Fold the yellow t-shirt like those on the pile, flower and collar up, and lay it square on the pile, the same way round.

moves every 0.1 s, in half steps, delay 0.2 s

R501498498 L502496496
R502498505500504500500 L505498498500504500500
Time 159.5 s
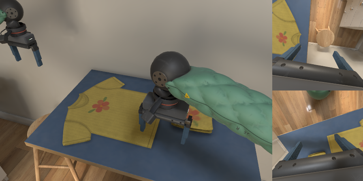C538 R516615345500600500407500538110e605579258 L381609440500600500407500538110e285572359

R504500517500510500495 L512502503500510500495
R505504528500516500500 L519504506500516500500
R506506537500520500496 L527506509500520500496
R507506549502524501500 L533510510500524500500
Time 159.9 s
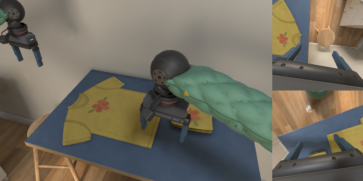C538 R516615347500600500409500541105e605579259 L382609440500600500409500541105e286572359

R508506558502528501494 L538512512502528501494
R509508565500532500500e478498547 L541514516502532501500
R509510571500536500495e473496552 L545516517500536500495e546496531
R509510576503538499500 L545518517500538500500
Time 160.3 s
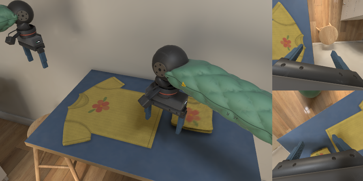C538 R517617357500600500417500556095e602579265 L388612443500600500417500556095e291572363

R510510574503538499495 L547516516500538500495
R509510576502540501500 L549516517500540500500
R511510576500538500495 L549516519502540501495
R510512578501538498500e464502558 L547518518503538499500
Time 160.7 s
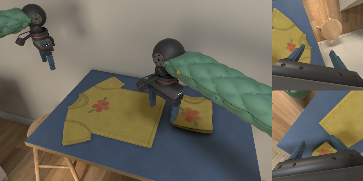C538 R519620375500600499438500578085e597578275 L399617448500600499438501578085e299572368

R510510578503540499495e462498558 L549518517501538498495
R509508576503538499500 L547516518500538500500
R510510574502538501494 L549514517502538501494e561502531
R511512575502538501500 L547518516500538500500
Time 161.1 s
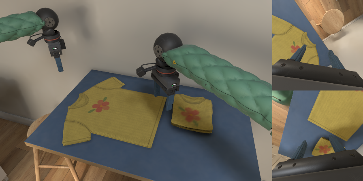C538 R521622392500600499462501593075e591577285 L409621452500600499462501593075e307573374

R511510576503538499495 L547516516500540500495
R510508578503540499500 L549516519500540500500
R508510577500540500496 L547518518503538499496
R509510571500536500500 L546518515503536499500
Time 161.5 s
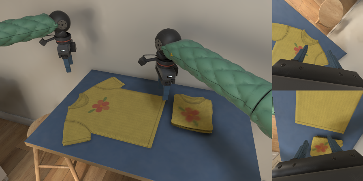C538 R523625409500600500489500599064e584578295 L419625456500600499490501599064e317574378

R508510567503534499497 L541514516500534500497e560512524
R509506556503530499500 L538512512500530500500
R507504549503526499500 L535508511502526501500
R505502539503520499500 L527506507502522501500
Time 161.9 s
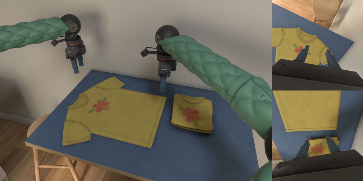C538 R525628424500600500516500599057e575579305 L428630461500600499515501599057e326576382

R505502533502518501500 L521504507500516500500
R504500521500512500500 L514502504500510500500
R501498507500504500497 L507500499500504500497
R501496498501500498497 L502496496501502498497
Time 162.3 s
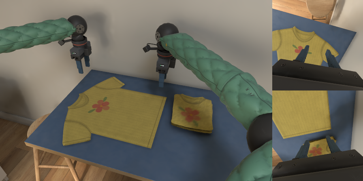C538 R526629432499600500530500595057e569580311 L433632463500600500529500596057e332577384

R502496496503500499497 L499496497501500498497
hold
hold
hold
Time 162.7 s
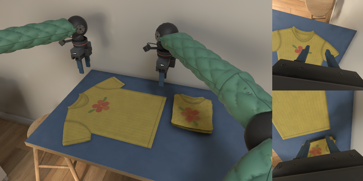C538 R526629433500600500531500595054e568580312 L433632463500600500531500595054e332577385

L502496496
hold
R500494496 L502492494
L502492494
L502492494
R502496496
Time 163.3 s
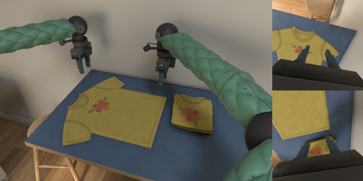C538 R526629433500600500531500595054e568580312 L433632463500600500530500595054e332577385

hold
hold
R502522496 L502520496
R502550496e491532516 L502544496e519524511
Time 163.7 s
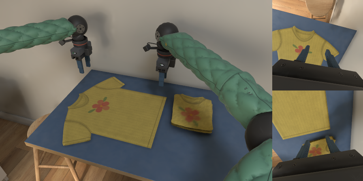C538 R526629433500600500531500595054e568580312 L433631463500600500530500595054e332577385

R503578497e493544517 L503570497e520534513
R503590497e493552517 L505580498e521544516
R503594497 L505586498e520546513
R502588496 L503580497502500501500
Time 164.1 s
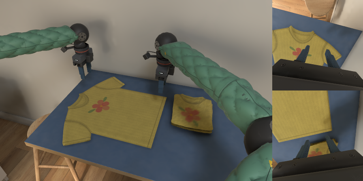C538 R526641433500600500531500595054e569584312 L434642462500600500530500595054e332580385

R502572496500500500500 L502566494
R500558496 L502552494
R500542496 L502540496
R502534496 L501532498
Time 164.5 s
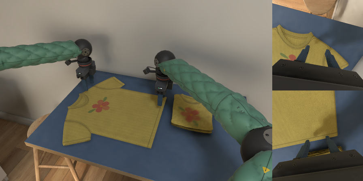C538 R527659433500600500531500595054e570593313 L435659462500600500531500595054e333587387

R501524498 L501524498
R501516498 L501518498
R501508498500500500497 L501508498500500500497
hold
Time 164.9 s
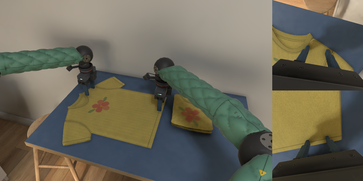C538 R527666433500600500531500595054e570597313 L435666462500600500531500595054e333592387

hold
hold
hold
hold
hold
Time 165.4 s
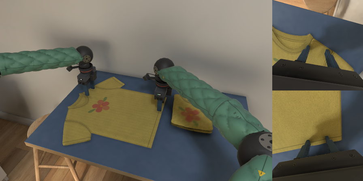C538 R527666433500600500531500595052e570598313 L435666462500600500531500595052e333592387

R501504498500500500493 L501504498500500500493
Le517508505
hold
hold
hold
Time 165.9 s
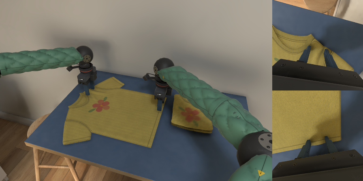C538 R527666433501600500531500595048e569598314 L435666462500600500531500595045e334592387

hold
R500504496499500502493 L501504498502500501492
hold
hold
hold
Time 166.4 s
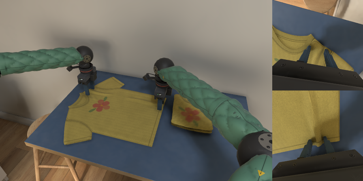C538 R527666433500600500531500595038e569598314 L435666462500600500531500595045e334592387

R502504496500500500500
hold
R502504496500500500493 L501504498500500500494
hold
hold
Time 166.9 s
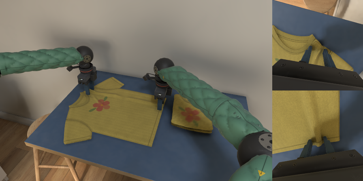C538 R527666433500600500530500595038e570598313 L435666462499600500531500595038e334592387

hold
R501504498500500500493 L499504497501500498492
hold
hold
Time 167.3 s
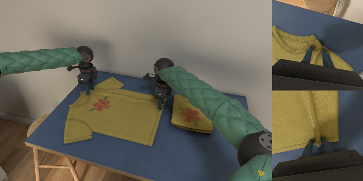C538 R527666433500600500530500595032e570598313 L435666462500600500531500595032e334592387

hold
R502504496500500500493 L501506498502500501494
hold
hold
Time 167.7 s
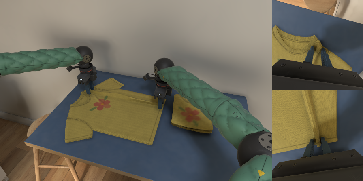C538 R527666433500600500530500595018e569598313 L435666462500600500531500595019e333592387

L500506500500500500500
R502504496499500502493 L500504500500500500492
hold
hold
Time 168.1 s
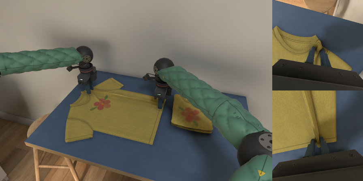C538 R527666433500600500530500595012e569598313 L435666462500600500531500595012e334592387

hold
R501504498500500500496 L499506497500500500496
hold
hold
hold
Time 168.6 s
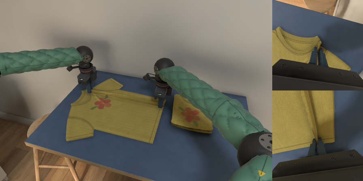C538 R527666433500600500530500595006e570598313 L435666462500600500531500595006e334592387

R502504496500500500495
hold
hold
hold
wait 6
